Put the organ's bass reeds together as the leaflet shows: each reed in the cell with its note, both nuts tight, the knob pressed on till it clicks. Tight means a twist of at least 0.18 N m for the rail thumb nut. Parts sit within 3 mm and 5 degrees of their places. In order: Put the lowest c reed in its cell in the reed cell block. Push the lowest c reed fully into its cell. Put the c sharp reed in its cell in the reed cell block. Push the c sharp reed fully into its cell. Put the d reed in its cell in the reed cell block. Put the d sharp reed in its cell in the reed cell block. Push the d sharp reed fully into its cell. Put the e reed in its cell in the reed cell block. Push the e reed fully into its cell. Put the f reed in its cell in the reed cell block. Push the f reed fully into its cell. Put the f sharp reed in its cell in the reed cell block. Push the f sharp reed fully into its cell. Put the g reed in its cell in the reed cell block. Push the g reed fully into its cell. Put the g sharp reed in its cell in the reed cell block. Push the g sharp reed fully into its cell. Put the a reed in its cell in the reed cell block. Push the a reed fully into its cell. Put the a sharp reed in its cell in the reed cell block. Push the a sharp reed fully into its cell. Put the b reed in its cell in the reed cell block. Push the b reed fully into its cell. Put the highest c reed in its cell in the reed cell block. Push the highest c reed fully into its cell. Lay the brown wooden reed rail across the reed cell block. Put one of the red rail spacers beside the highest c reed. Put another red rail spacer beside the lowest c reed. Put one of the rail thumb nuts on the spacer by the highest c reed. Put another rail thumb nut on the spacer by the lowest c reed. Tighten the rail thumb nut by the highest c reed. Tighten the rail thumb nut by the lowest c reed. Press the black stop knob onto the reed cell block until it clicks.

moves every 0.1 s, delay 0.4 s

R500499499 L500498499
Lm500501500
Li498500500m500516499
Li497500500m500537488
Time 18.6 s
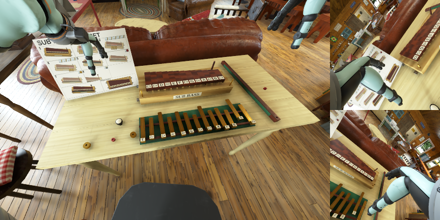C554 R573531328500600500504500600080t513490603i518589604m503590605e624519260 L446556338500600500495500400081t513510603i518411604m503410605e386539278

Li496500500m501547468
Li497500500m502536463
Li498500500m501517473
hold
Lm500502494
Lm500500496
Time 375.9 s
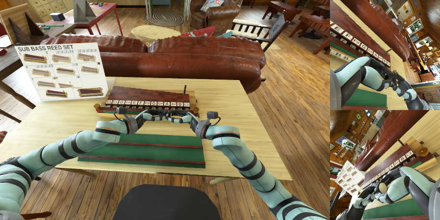C552 R507594314401503511511548587027t513519605i520558605m506559606e596617244 L501594314600502500501452412009t512472604i520452605m505449605e392596263

hold
Ri499492498
hold
Lt502489497i499506498m500506498
Lt501496499i499502499m500502499
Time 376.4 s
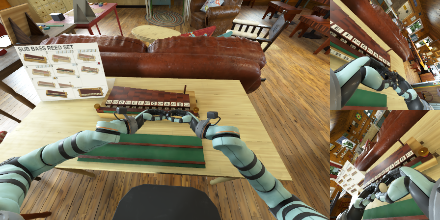C552 R507594314401503511511548587025t513520604i520557605m505558606e596617244 L501594314600502500501452412009t512472604i520452605m505450605e392596263

Lt500501500i500499500m500499500
Lt500501500i500498500m500498500
Lt500501500i500498500m500498500
Lt500502500i500498500m500497500
Lt500505500i500493500m500494500
Lt500508500i500491500m500494500
Lt500506500
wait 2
Lt500503500
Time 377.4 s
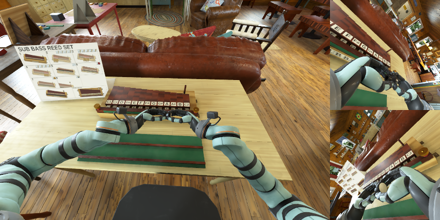C552 R507594314401503511511548587025t513520604i520557605m505558606e596617244 L501594314600502500501452412020t512477604i520446605m505444605e392596263

L500499499
L495498499t501503500
L489498499
L483499500t500499500
L478499500
L480498500
L484498500
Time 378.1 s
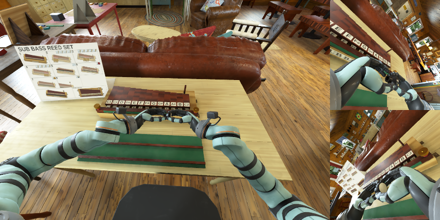C552 R507594314401503511511548587025t513520604i520557605m505557606e596617244 L500594314600502500501452412029t513482604i520440605m505441605e391595263

L490499500
L495499499
hold
hold
hold
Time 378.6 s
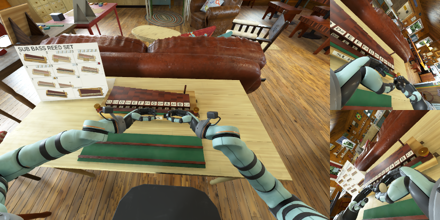C552 R507594314401503511511548587025t513520604i520557605m505557606e596617244 L490594315600502500501452412028t513482604i520440605m505441605e383587258

R503497502501499497500 L491498501502502505500t500506500i500494500m501493500
R505495506502497493500 L482497502504503510500t500508500i500492500m501491500
R507493509504495489500 L476496502506504512500
R509490512505493486500 L472496503507505514500
R510489513505493485500 L470496503507506516500
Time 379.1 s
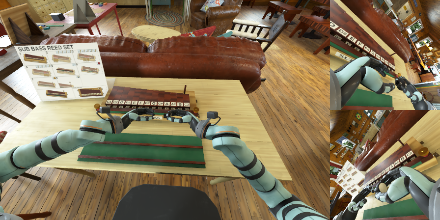C552 R507594314401504511511548587025t513520604i520557605m505557606e596617244 L488594315600503499501452412028t513482604i520440605m505441605e381585257

R511490513505493485500 L469495503507506516500
R510490513505493484500 L469495503507506516500
R510489513505493484500 L470495503507505516500
R509489513505493484500 L470495503507505516500
R509490514505493484500 L470496502507505516500
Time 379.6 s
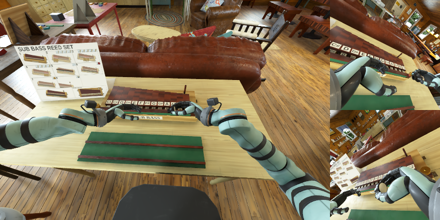C552 R511591319403524502512539591025t513520604i520557605m505557606e604606258 L474593316596527493504462407044t513489604i520432605m506432605e373558258

R509491515505493485500 L471496502507506516500
R508492517505493485500 L471496502507506516500
R508493519506493484500 L471496502507506515500
R507495520506493484500t500517495 L471496502507506515500
R507496522505493484500t500519495i498491498m500490497 L471496502507506516500
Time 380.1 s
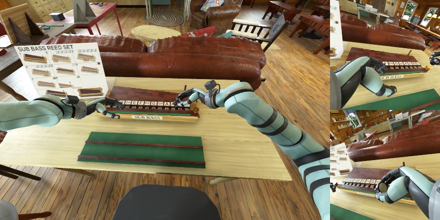C552 R517587328417555493508525596025t513520604i520557605m505557606e610589272 L455592318581558490504478403045t513489604i520432605m506432605e373535252

R507497524505493484500t500517495i499492498 L471496502507506516500
R506498525505494485500t501519495i499491498m500489496 L471497502507505516500
R506499526505494485500t502521493i499491497m500488495 L471497502507505516500
R506499526506493484500t503522493i498490497 L471496502507505516500
R506499525506493484500 L471496502507505516500
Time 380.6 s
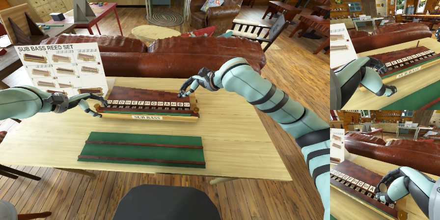C552 R521585340438578489500514599024t512520604i520556605m505558606e608576282 L437592320559580491497491400045t513489604i520432605m506432605e373528244

R506499525506494484500m499488495 L471497502507506516500
R505500526506493484500 L471497502507506516500
R506500526506493485500 L471497501508505516500
R506500525506494485500 L473497501507505515500e500499492
R505500523505494485500 L478497501505504512500
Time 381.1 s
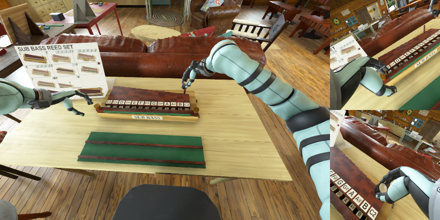C552 R525586355465593491490505599024t512520604i520556605m506557606e600568291 L420591322532595498488502401045t513489604i520432605m506432605e374524237

R505501520505495487500 L484497501504503509500
R504505514504496491500 L491498500503502506500
R502511507502498495500 L496498499
R502512503t502519495i499492498m500490496
R501512500501500500500t502515496i499494499m500491497
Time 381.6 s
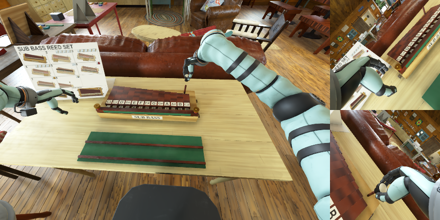C552 R529587369494600498478501597023t512520604i520556605m505557606e590562297 L405591323506599508477509403045t513489604i520432605m506432605e375521233

R501509499
R501505498501500500500
Ri498493498
R501500499
hold
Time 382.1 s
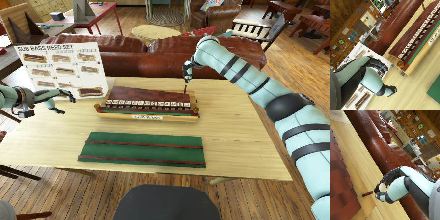C552 R530594373501600500475500597024t513520604i520556605m506557606e587564298 L402591323503599510476510403045t513489604i520432605m506432605e375521232

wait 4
L502497499
hold
hold
hold
R500503497
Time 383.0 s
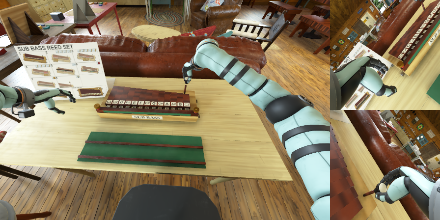C552 R530595373501600501475499597024t513520604i520557605m506557606e587565298 L402591323503599510476510403045t513489604i520432605m506432605e375521232

R499507496
R500508498
R501506499
R501503500
R501502501
